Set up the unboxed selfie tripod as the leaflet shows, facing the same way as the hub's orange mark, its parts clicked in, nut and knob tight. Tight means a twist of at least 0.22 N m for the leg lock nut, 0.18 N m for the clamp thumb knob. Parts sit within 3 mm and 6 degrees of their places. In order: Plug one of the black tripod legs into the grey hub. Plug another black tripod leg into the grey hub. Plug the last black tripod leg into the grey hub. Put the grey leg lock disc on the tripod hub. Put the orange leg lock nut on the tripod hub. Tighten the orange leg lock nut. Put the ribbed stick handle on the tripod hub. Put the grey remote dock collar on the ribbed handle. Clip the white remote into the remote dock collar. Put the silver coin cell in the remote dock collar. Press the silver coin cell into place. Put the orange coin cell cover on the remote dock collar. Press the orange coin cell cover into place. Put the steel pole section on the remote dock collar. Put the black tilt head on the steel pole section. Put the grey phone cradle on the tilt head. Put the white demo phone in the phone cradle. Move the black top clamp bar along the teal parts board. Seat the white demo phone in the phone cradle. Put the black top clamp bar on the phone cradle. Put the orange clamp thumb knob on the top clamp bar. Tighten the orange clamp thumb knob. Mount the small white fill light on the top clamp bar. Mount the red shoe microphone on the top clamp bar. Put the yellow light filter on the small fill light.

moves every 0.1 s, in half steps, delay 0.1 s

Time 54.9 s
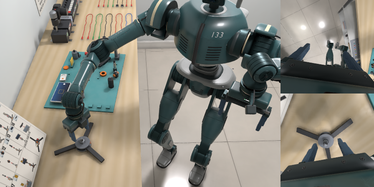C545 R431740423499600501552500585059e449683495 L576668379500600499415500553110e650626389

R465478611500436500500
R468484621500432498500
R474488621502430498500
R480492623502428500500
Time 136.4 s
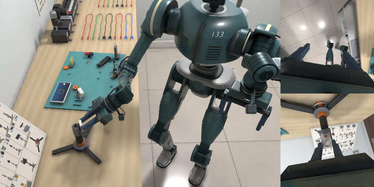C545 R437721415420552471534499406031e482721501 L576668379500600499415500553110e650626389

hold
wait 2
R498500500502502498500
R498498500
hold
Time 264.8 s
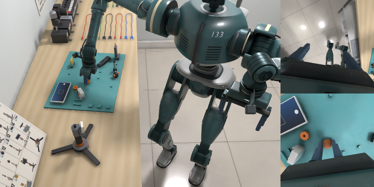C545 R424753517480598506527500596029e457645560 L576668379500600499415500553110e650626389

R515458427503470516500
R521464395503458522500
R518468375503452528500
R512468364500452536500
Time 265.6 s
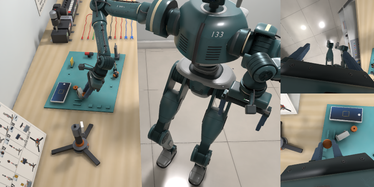C545 R429737469439578484469495595029e448667542 L576668379500600499415501553110e650626389

R514472372493474568500
R524474377491480570500
R537482386491486572500
R549486392491492574500
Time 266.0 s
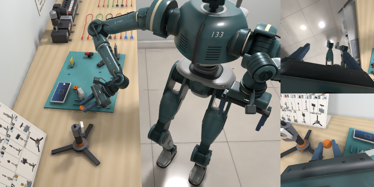C545 R433731442414539468458480589029e449688519 L576668379500600499415501553110e650626389

R559492401491496572500
R560496411491500564500
R539498430494500548500
R514498451497500532500e540532454
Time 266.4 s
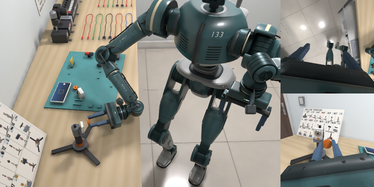C545 R443730424406496466469468590029e459701500 L576668379500600499415501553110e650626389

R493500474497500516500
R486502489
hold
R494500500
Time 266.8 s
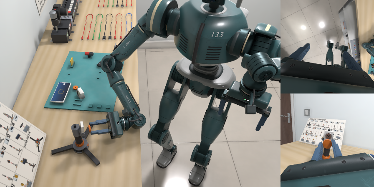C545 R444730417408481466474466590029e464705493 L576668379500600499415501553110e650626389

hold
hold
hold
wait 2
R496488498502500498500
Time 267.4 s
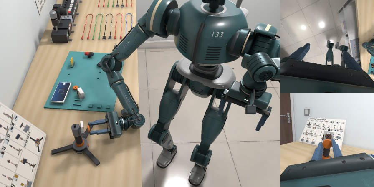C545 R443730417408481466474466590029e464705494 L576668379500600499415500553110e650626389

R490478498502498494500
R486472495502498492500
R488474497502498492500
R494484498
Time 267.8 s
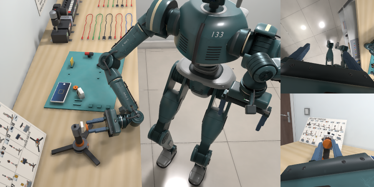C545 R441726416408485465472466590029e461702495 L576668379500600499415500553110e650626389

R498494500
hold
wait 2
R496500498
R492500498
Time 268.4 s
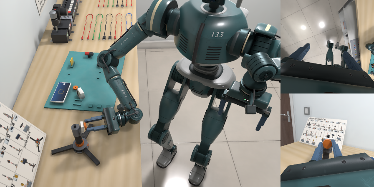C545 R441724416407487465471466589029e460701496 L576668379500600499415500553110e650626389

R492500498
R494500498
R496500498
R496500498
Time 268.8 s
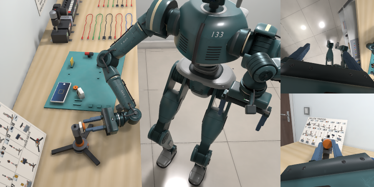C545 R439724415407487465471466589029e459701496 L576668379500600499415500553110e650626389

R494500498
hold
R500500500
hold
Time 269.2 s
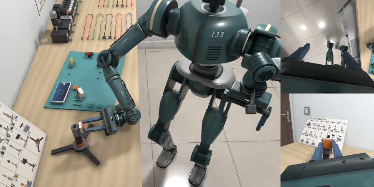C545 R439724415407487465471466589029e459700496 L576668379500600499415500553110e650626389

hold
R500500500
hold
hold
R498500500
R496500500
hold
hold
hold
hold
R500500500
hold
hold
R500500500
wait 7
R500500500500500500513
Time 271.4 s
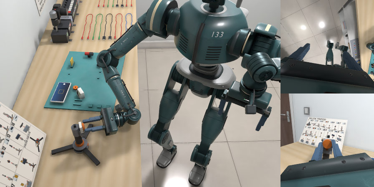C545 R439724415407487465471466589029e459700496 L576668379500600499415500553110e650626389

hold
hold
hold
R506502502
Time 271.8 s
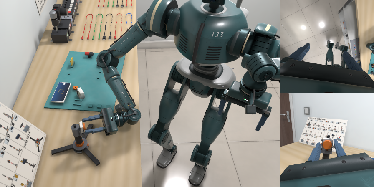C545 R439724415407487465471466589042e459700496 L576668379500600499415500553110e650626389

R514502507
R520498507494498498500
R520492507484494493500
R510480502469488487500
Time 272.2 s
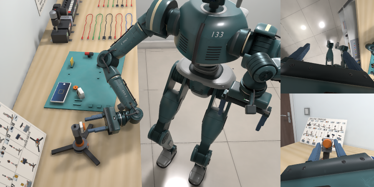C545 R442723416408487464469469590042e460701496 L576668379500600499415500553110e650626389

R490468494455482480500
R473458487445480473534
R459452486441478467500
R451450486442480459500
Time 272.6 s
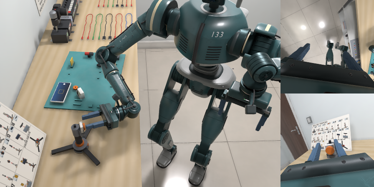C545 R439716415411489456455507589048e457699501 L576668379500600499415500553110e650626389

R445452487446482453500
R441456487450486448500e472460535
R440462489459492442500
R442468493465500438500
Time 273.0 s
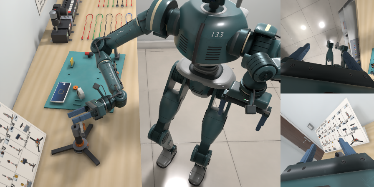C545 R427706412414502448458555572076e451692509 L576668379500600499415500553110e650626389

R446476496471506435500
R456484498477510433500
R464490498483516429500
R476500501491522430500
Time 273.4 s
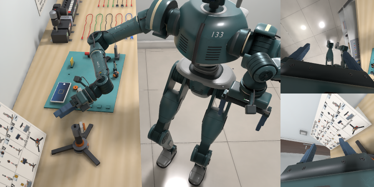C545 R415701411421537451503582558076e448685512 L576668379500600499415500553110e650626389

R490508504497526432500
R502516504501528432500e498486456
R514520505507530432500
R528522505511532432500
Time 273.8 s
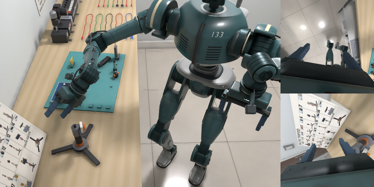C545 R415704412441573466553567551076e447682503 L576668379500600499415501553110e650626389

R540528506515534435500
R550530506519534437500
R560532507523532439500
R562534507523528445500
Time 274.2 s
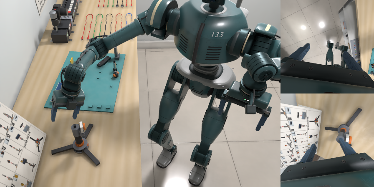C545 R425710413476596488588527540076e451682489 L576668379500600499415501553110e650626389

R552536504520524455500
R536532504513518469500e509498476
R520526503507510484500e498492494
R506516502502504494500
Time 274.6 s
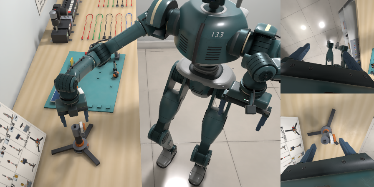C545 R433716414499600499596501529076e453682484 L576668379500600499415501553110e650626389

hold
hold
hold
R500508500
R498518498
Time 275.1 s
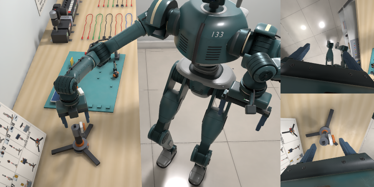C545 R433717414501600500596499528076e453681484 L576668379500600499415500553110e650626389

R498530498502502502500
R498538498
R500540500
R500538500
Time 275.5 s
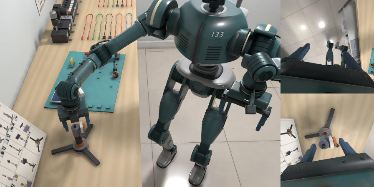C545 R433724414500600501596500527076e454683484 L576668379500600499415500553110e650626389

R500528500
R500518500
R500508500
hold
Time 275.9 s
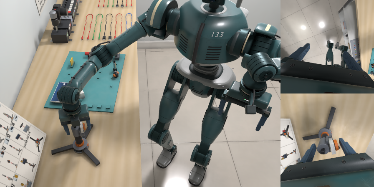C545 R433730414500600501596500527076e455686484 L576668379500600499415500553110e650626389

hold
R500500500500500500460
R500500500500500500460
R500500500500500500460
R500500500500500500460
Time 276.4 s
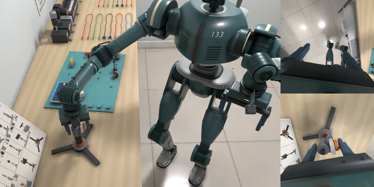C545 R433730414500600501596500527064e455686484 L576668379500600499415500553110e650626389

R500500500500500500460
R502500500500500500460
R502500500500500500460
R502500500500500500460
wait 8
R500500500
hold
hold
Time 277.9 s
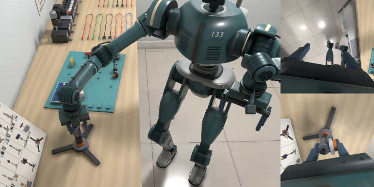C545 R433730414500600501596500527051e455686484 L576668379500600499415500553110e650626389

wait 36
R502500500498500500510
R502500500498500500507
hold
R498500500
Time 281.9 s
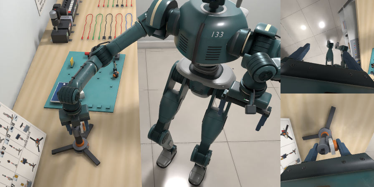C545 R433730414500600500596500528058e455686484 L576668379500600499415500553110e650626389

R498496500
R498482500
R500470500
R498464500
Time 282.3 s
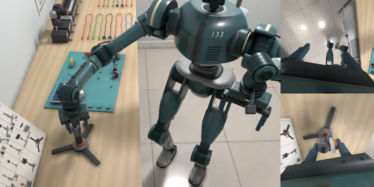C545 R433727414500600500596500527058e454685484 L576668379500600499415500553110e650626389

R496468500
R494482498
R492496498
hold
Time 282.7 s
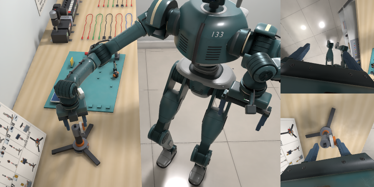C545 R432722413500600500596500527058e453683484 L576668379500600499415500553110e650626389

hold
R500502500
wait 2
R502500502
R504500502
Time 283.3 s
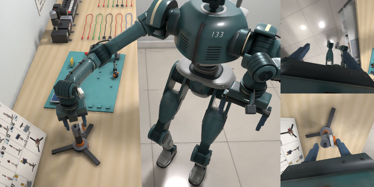C545 R432722413500600500596500527058e454683483 L576668379500600499415500553110e650626389

hold
R502500500
hold
hold
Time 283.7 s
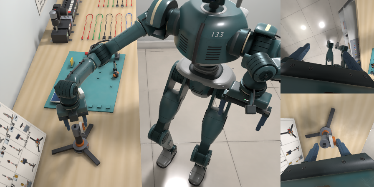C545 R433722414500600500596500527058e453683484 L576668379500600499415500553110e650626389

R500490500
R502480502
R505470516500502500500
R510468539500504500474e478488539
R519480573500506500500e462478582
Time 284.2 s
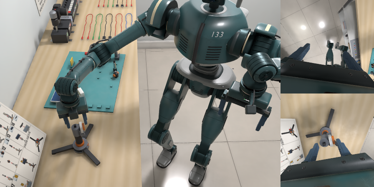C545 R433718415500600500596500527058e453682485 L576668379500600499415500553110e650626389

R525496603502506498500e461478616
R532508626502508496500e472486633
R534510634502510496500
R532510638504510498500
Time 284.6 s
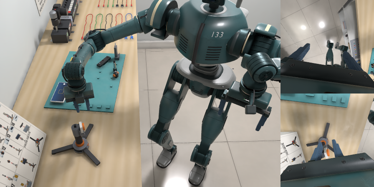C545 R438716435500600500597500522032e445679507 L576668379500600499415500553110e650626389

R530508639506508498500
R528508641506510498500
R528508641506510498500
R528508641508510498500
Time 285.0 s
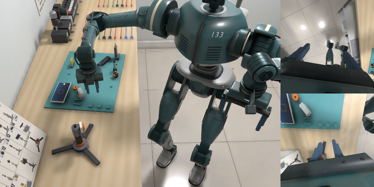C545 R445718464501600503599499515032e446669537 L576668379500600499415500553110e650626389

R528510639508510498500
R528512637510512498500
R528512639512512499500
R528514639512512499500
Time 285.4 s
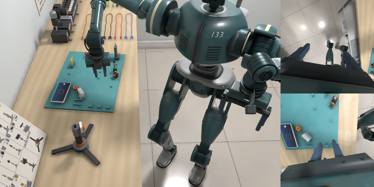C545 R451721498502599510600498506032e461632561 L576668379500600499415500553110e650626389

R530518639512514501500e573416529
R530524637514514501500
R530528630516514501500
R527534611516512501500
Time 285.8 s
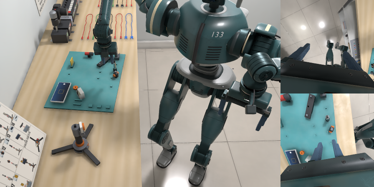C545 R457725524502598517600498497032e472619565 L576668379500600499415500553110e650626389

R520534585512510501500
R512530553508506500500
R505520522
R502510506
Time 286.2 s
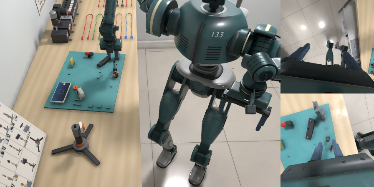C545 R461732543504597526599499489032e474615564 L576668379500600499415500553110e650626389

R500504502
hold
hold
hold
R500510498
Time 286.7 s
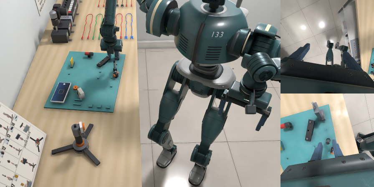C545 R461733543504596526599499489032e473615564 L576668379500600499415500553110e650626389

R500524498500500502500
R500540500
R500550500498498502500
R500548498
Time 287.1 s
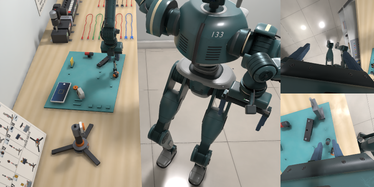C545 R461739543503597526599500489032e468622563 L576668379500600499415500553110e650626389

R500542498500500502500
R498528500
R500516500
R500506500
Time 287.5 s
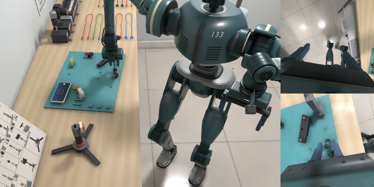C545 R461747543502597526599501490032e465627563 L576668379500600499415500553110e650626389

hold
hold
R500500500500500500468
hold
hold
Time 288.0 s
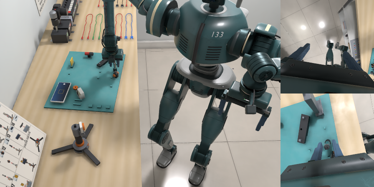C545 R461748543502597526599501490032e464628563 L576668379500600499415500553110e650626389

hold
hold
hold
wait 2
R500490500
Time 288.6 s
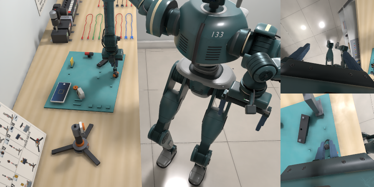C545 R461747543502597526599501490015e464628563 L576668379500600499415500553110e650626389

R500478498
R497464488498506502500e524476511
R493454474498516504500
R487452443494534506500
